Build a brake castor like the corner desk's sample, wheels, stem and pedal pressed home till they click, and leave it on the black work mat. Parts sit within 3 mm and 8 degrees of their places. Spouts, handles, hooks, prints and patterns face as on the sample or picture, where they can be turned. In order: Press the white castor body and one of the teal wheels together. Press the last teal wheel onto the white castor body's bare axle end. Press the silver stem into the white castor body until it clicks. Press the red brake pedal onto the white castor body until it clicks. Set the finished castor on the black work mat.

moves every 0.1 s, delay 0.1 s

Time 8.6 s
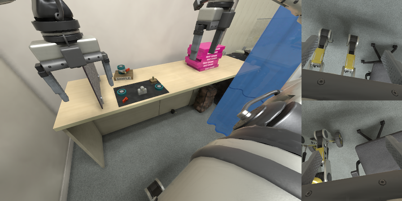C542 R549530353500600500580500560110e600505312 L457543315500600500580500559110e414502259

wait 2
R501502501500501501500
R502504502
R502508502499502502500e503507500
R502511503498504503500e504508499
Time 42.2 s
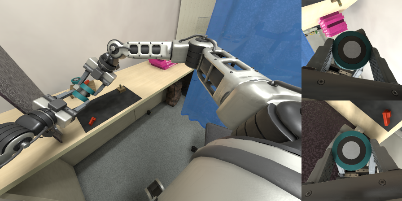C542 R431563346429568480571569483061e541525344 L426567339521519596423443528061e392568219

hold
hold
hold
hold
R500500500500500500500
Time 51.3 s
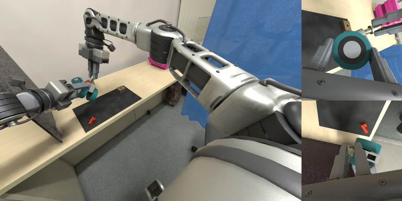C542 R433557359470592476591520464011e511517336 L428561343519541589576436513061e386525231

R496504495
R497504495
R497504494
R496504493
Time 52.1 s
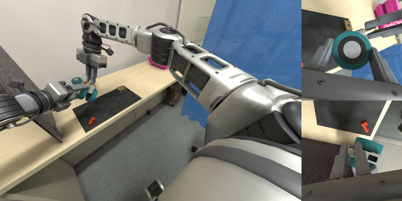C542 R431560356470592477591520463011e512519336 L427563342519541589576437513061e385525230

R491508484
R490509482
R490508483
R491507484
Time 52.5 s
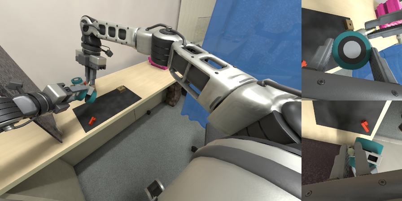C542 R431561355470592476591520462011e512519336 L427564341518542589576437514061e385525229

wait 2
R494505488
R495502491
R497500494500500501500
R499499497
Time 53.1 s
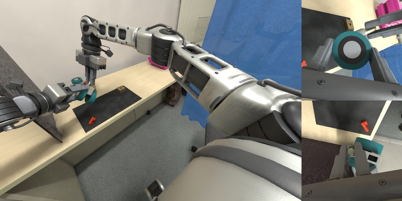C542 R431561355470592476591520463011e512519336 L427563341518542589576437514061e385525229

R500498499
R501497502
R502495503
R503495504
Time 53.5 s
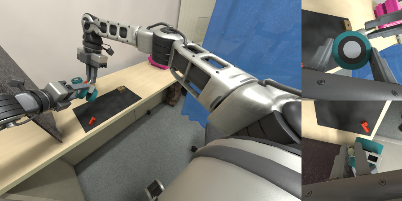C542 R432560357470592477590520462011e512518336 L428562343519541589576437513061e386525231

R502496503
hold
hold
hold
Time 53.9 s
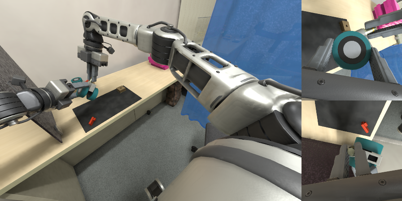C542 R433559358470592477591520463011e512518336 L429561344519540590576437513061e386525231

R501498501499500500514
hold
hold
hold
R501497501
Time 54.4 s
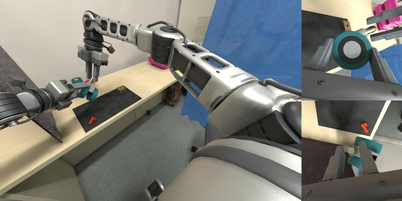C542 R433558358470592476590520462025e512518336 L428562343519541589576436513061e386525231

R502492502
R504485503
R505478505500501500500
R502479505500505498500
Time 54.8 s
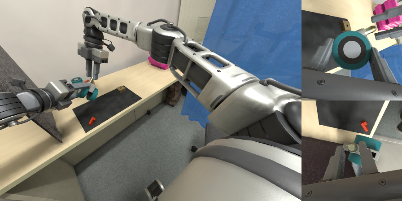C542 R434554359470592476590520462025e511515335 L428562343519541589576436513061e386525231

R495488503501511496500
R488499499501515494533 L501500499500499499500e500498500
R485506497501517494500 L503503497499498498500
R485511494500518494500 L505506495497498496500
